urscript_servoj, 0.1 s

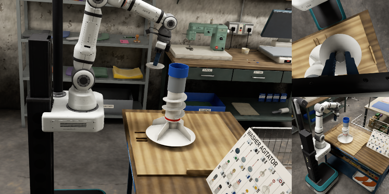R joints -4 3 109 5 79 20, 429 42 382, -19 7 -98, 31 95 1, 20. Torso joints 513. Base. Camera 88 -1752 917, 16 91 -37, 99 -13 9
servoj([-0.0637, 0.0449, 1.9027, 0.0818, 1.3857, 0.3507])
rq_move(208)
set_torso([0.513])
set_base([0.000, 0.000, 0.0000])

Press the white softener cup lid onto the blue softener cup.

servoj([0.0154, 0.0722, 1.7209, 0.0629, 1.5490, 0.2857])
rq_move(239)
